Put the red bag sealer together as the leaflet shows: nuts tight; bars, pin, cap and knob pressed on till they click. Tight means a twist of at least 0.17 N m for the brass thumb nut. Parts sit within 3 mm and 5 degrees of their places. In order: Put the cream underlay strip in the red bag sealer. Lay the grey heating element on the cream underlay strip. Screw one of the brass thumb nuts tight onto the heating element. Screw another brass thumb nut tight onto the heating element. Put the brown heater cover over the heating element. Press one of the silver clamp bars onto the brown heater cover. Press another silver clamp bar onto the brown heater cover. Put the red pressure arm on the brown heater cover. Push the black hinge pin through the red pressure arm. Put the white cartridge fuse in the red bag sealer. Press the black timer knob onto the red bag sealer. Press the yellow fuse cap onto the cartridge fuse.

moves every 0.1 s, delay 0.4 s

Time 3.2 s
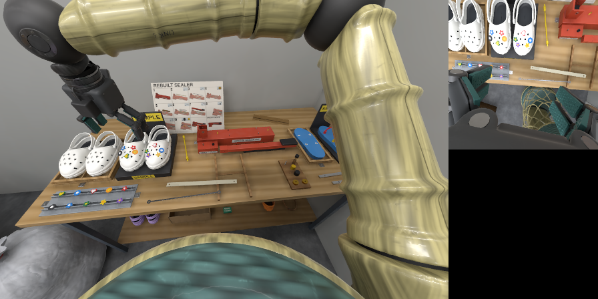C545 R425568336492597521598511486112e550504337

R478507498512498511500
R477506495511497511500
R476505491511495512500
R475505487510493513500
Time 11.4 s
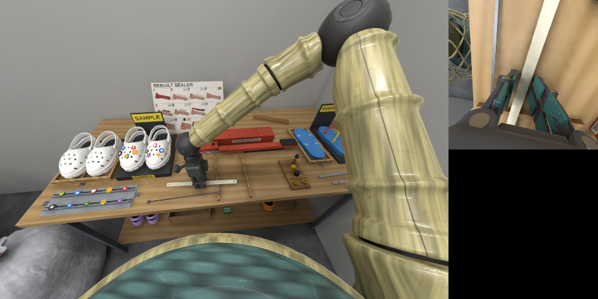C545 R473646343507600499501501600033e563513342

hold
R500499500500500500494
hold
R499500500
hold
R500500500
hold
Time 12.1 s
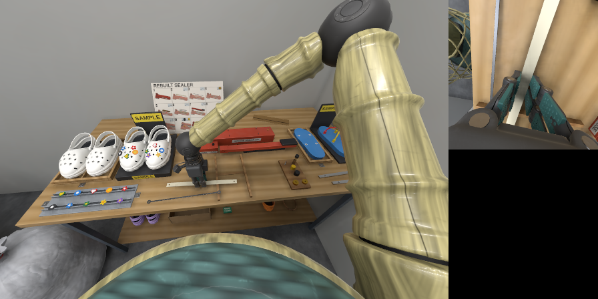C545 R473646343507600499500501600020e563513342

R500498500
R500496500
R502491501
R507484502
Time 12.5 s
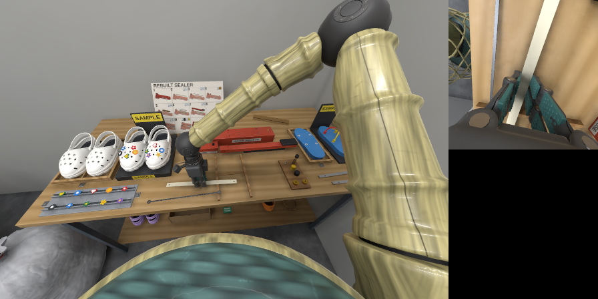C545 R473646343507600499500501600020e563513342

R513477504e523489491
R520472506500500501500e531488488
R526469510500499501500e539488486
R531468514e544489484
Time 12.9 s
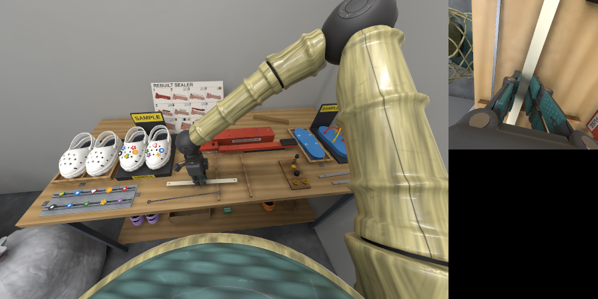C545 R474642344507600499500501600020e565510340

R533473519500499500500e543494485
R533479526500498501500
R532487532
R531494537500499501500e531510495
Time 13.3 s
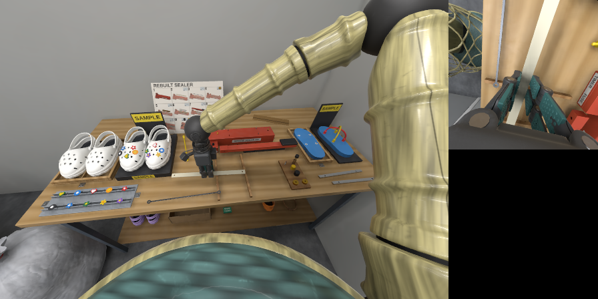C545 R485629348505600500499500600020e582505334

R531497541e527515498
R531499544500499500500e525514498
R528500545500499501500e519514500
R525500546501499501500e516514501
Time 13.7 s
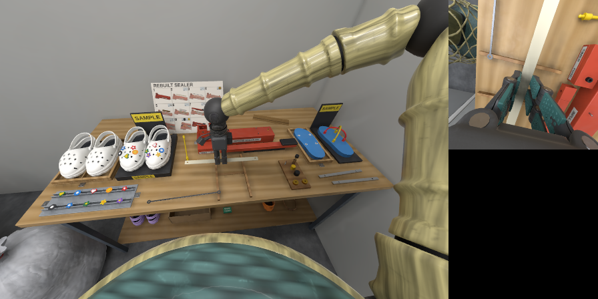C545 R500623361503600499496501600020e599507329

R523500547501499500500e510514503
R521500548501499500500e505515506
R519500549501499500500e502515508
R518500549501499500500e499515509
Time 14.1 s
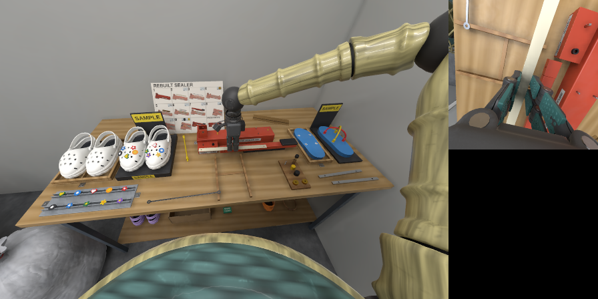C545 R513623381502600499495501600020e608514329

R517501547e497515509
R515501544501499501500
R512503536
R509505527
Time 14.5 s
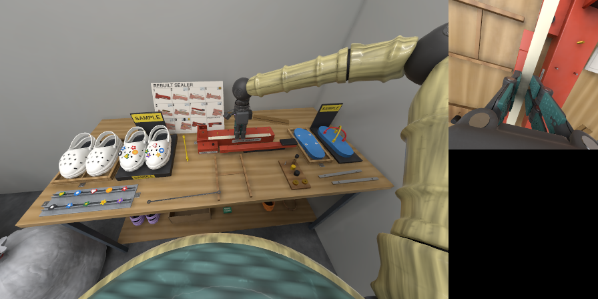C545 R522623402501600499493501600020e609521332

R505507517
R501507509
R500506503
R500504501
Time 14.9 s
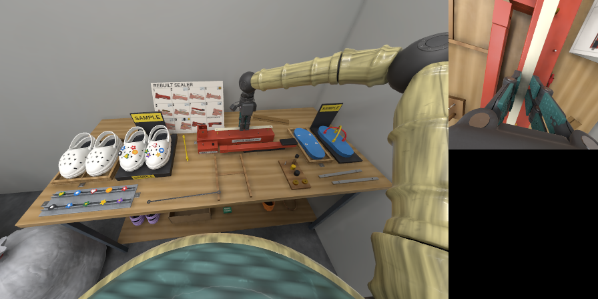C545 R529624418500600499492501600020e607527336

R499502500
hold
hold
hold
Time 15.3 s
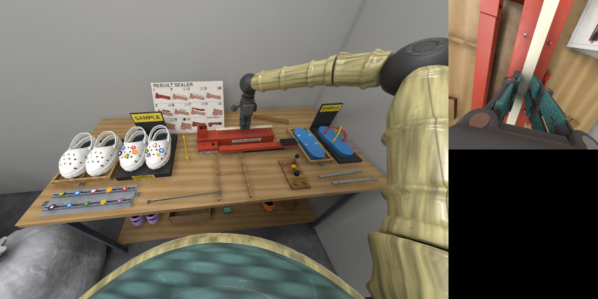C545 R529627420500600500492500600020e606528337

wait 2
R500500500
R499501500
R499502500e501505502
R498503501500499500500
R498504501
R498504500
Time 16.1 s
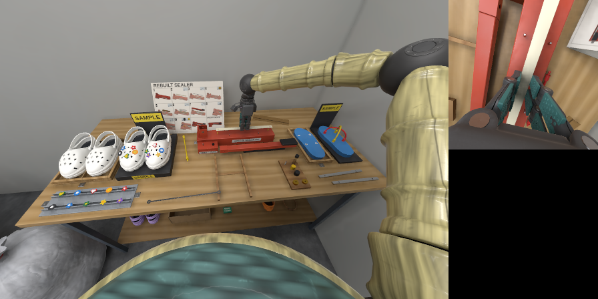C545 R529627421500600500492500600020e606528337

R498505500
R499505500
R499505500
R499505500
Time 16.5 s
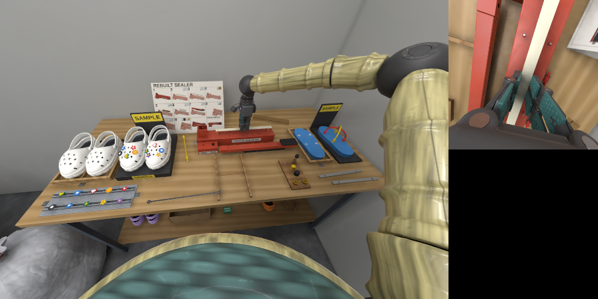C545 R528629421500600500491500600020e606530338

R500505500
R500505499
R500505499
R500505500
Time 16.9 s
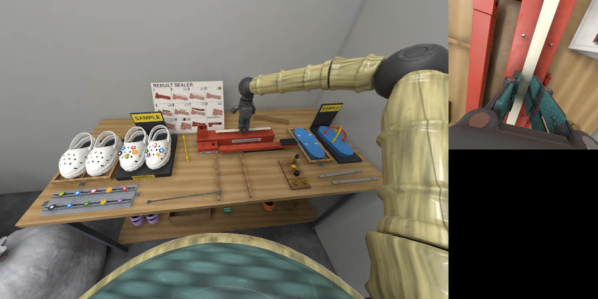C545 R528631421500600500491500600020e605531339

R499504500
R499503500
hold
R500500500
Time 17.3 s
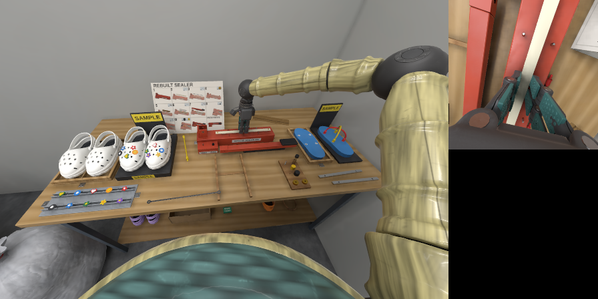C545 R528633421500600500491500600020e605532339

hold
hold
R500500500500499500510
hold
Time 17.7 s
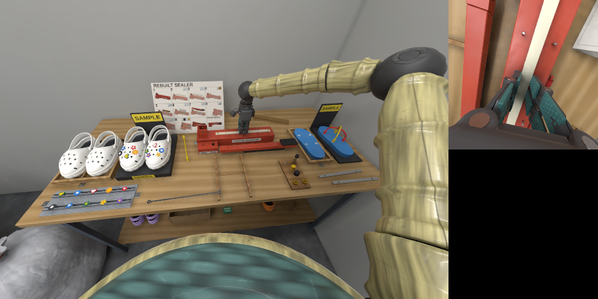C545 R528635421500600500491500600020e605532340

hold
hold
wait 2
R499498499
R498495498
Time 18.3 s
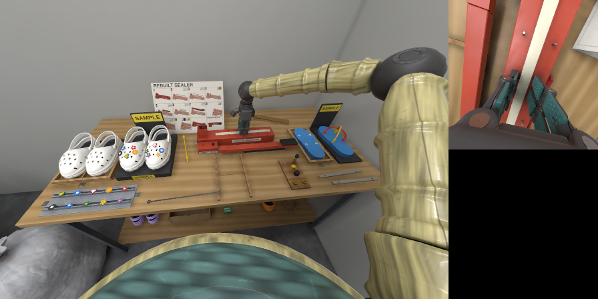C545 R528635421500600500491500600030e605533340

R496492495
R492489490
R487487483e500490496
R482486477500500499500e498488496
R477489470e495486496
R472493464e492484496
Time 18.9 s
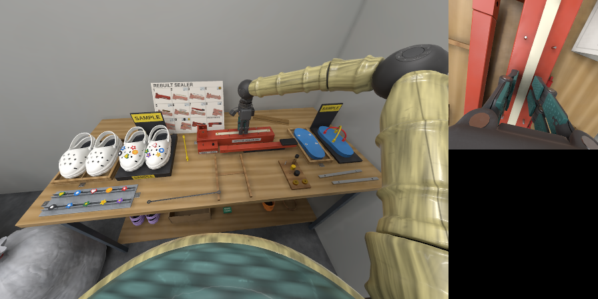C545 R526632419500600500491500600030e605530339

R469495461e490485497
R469497460500500499497e488486498
R469498459500500499497e486486499
R468499459e484487500
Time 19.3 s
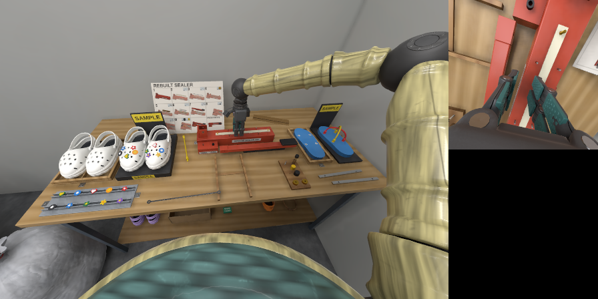C545 R516627406501600500491500600030e603524337

R467500459499500500500e482487500
R468500459e479489501
R468500459e478489501
R469500459500500499500e476488501
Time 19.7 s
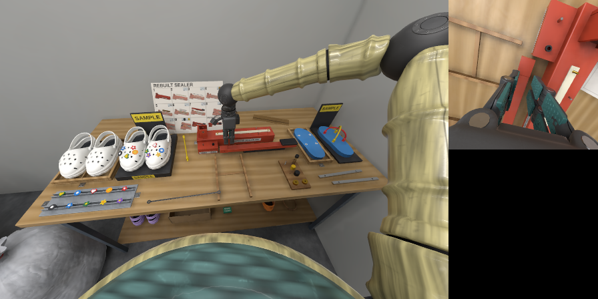C545 R502626388502600501491499600027e597517336

R469499459e474489501
R468500459
R468500459499500500500
R468500459e469491500
